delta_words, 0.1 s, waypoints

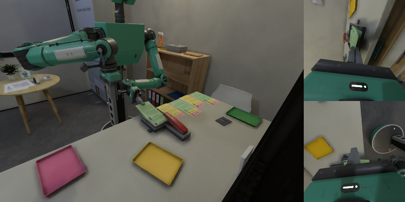R -170 290 550, -1 100 0, -64 -1 77, 0. L -43 441 745, 61 28 -74, -17 96 21, 2. Base. Camera 1361, 2 49 87, 100 -4 0

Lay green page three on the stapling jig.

R away 1 tipaway 0 open 1 L right 33 down 2 near 39 tipaway 11 tipleft 9 close 2 B500500500
